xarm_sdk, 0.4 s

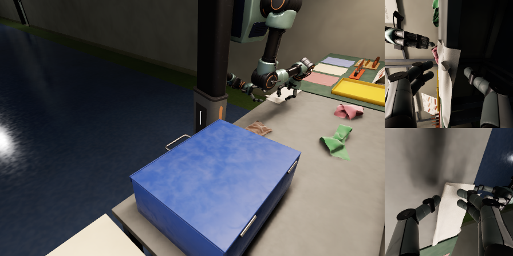R 364 -133 873, 2 39 -92, -42 84 35, 30, tips 0 -24 145, 12 23 147, -12 23 147. L 358 18 819, 27 -95 -17, -4 17 -99, 59, tips 0 39 145, 12 -37 146, -12 -37 146. Base. Camera -818 -921 1458, 46 71 -54, 84 -54 0
right.set_servo_cartesian([364.3, -133.5, 872.5, 159.3, 10.2, -157.3])
right.set_gripper_position(205)
right.move_thumb(0.0, -24.3, 145.4)
right.move_index(11.5, 23.2, 146.8)
right.move_middle(-11.5, 23.2, 146.6)
left.set_servo_cartesian([358.4, 18.4, 819.0, -99.9, 0.2, -164.4])
left.set_gripper_position(397)
left.move_thumb(0.0, 38.6, 145.5)
left.move_index(11.5, -37.4, 146.3)
left.move_middle(-11.5, -37.4, 146.4)
base.move(0.0, 0.0, 0.0)

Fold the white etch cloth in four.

right.set_servo_cartesian([364.6, -134.1, 871.2, 159.4, 10.3, -157.4])
right.move_thumb(0.0, -25.0, 145.4)
right.move_index(11.5, 23.7, 146.8)
right.move_middle(-11.5, 23.1, 146.7)
left.set_servo_cartesian([358.2, 16.5, 817.1, -100.2, 0.1, -164.4])
left.set_gripper_position(400)
left.move_thumb(0.0, 38.4, 145.5)
left.move_index(11.5, -37.5, 146.4)
left.move_middle(-11.5, -37.5, 146.4)
base.move(0.0, -0.2, 0.0)
